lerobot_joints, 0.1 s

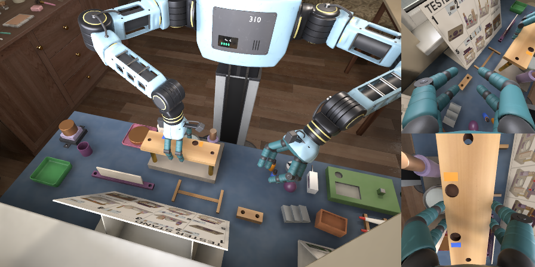R joints 95 44 -106 110 -89 73 -113, 438 -131 160, 1 8 -100, 100 -2 0, 73, tips 19 -44 131, 19 45 131, -19 45 131, -19 -45 131. L joints 88 66 -91 114 -88 45 -98, 522 150 251, 40 -53 -75, -81 -58 -2, 34, tips 19 25 131, 19 -25 131, -19 -24 131, -19 24 131. Torso joints 752. Base. Camera 870 44 792, -61 -15 -77, -23 97 0
{"right_j1.pos": 95.1, "right_j2.pos": 43.9, "right_j3.pos": -106.4, "right_j4.pos": 110.1, "right_j5.pos": -89.5, "right_j6.pos": 72.5, "right_j7.pos": -113.5, "right_grip.pos": 65, "right_thumb_x.pos": 18.8, "right_thumb_y.pos": -44.2, "right_thumb_z.pos": 130.7, "right_index_x.pos": 18.6, "right_index_y.pos": 45.0, "right_index_z.pos": 131.4, "right_middle_x.pos": -18.6, "right_middle_y.pos": 44.8, "right_middle_z.pos": 131.3, "right_ring_x.pos": -18.6, "right_ring_y.pos": -44.6, "right_ring_z.pos": 131.2, "left_j1.pos": 87.6, "left_j2.pos": 65.9, "left_j3.pos": -91.5, "left_j4.pos": 114.1, "left_j5.pos": -88.2, "left_j6.pos": 45.4, "left_j7.pos": -98.5, "left_grip.pos": 30, "left_thumb_x.pos": 18.9, "left_thumb_y.pos": 24.7, "left_thumb_z.pos": 131.3, "left_index_x.pos": 18.6, "left_index_y.pos": -25.1, "left_index_z.pos": 130.9, "left_middle_x.pos": -18.6, "left_middle_y.pos": -24.2, "left_middle_z.pos": 130.7, "left_ring_x.pos": -18.6, "left_ring_y.pos": 24.3, "left_ring_z.pos": 131.3, "t1.pos": 751.9, "forward.pos": 0.0, "left.pos": 0.0, "turn_left.pos": 0.0}

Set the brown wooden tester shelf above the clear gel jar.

{"right_j1.pos": 95.2, "right_j2.pos": 44.2, "right_j3.pos": -106.4, "right_j4.pos": 110.2, "right_j5.pos": -89.4, "right_j6.pos": 72.6, "right_j7.pos": -113.7, "right_grip.pos": 52, "right_thumb_x.pos": 18.7, "right_thumb_y.pos": -14.3, "right_thumb_z.pos": 125.8, "right_index_x.pos": 18.6, "right_index_y.pos": -0.8, "right_index_z.pos": 119.2, "right_middle_x.pos": -18.6, "right_middle_y.pos": -2.3, "right_middle_z.pos": 119.3, "right_ring_x.pos": -18.6, "right_ring_y.pos": 1.6, "right_ring_z.pos": 119.0, "left_j1.pos": 87.6, "left_j2.pos": 65.7, "left_j3.pos": -91.5, "left_j4.pos": 114.2, "left_j5.pos": -88.4, "left_j6.pos": 45.4, "left_j7.pos": -98.2, "left_grip.pos": 30, "left_thumb_x.pos": 18.9, "left_thumb_y.pos": 24.6, "left_thumb_z.pos": 131.4, "left_index_x.pos": 18.6, "left_index_y.pos": -25.5, "left_index_z.pos": 130.8, "left_middle_x.pos": -18.6, "left_middle_y.pos": -24.5, "left_middle_z.pos": 130.7, "left_ring_x.pos": -18.6, "left_ring_y.pos": 23.9, "left_ring_z.pos": 131.2, "t1.pos": 752.0, "forward.pos": 0.0, "left.pos": 0.0, "turn_left.pos": 0.0}
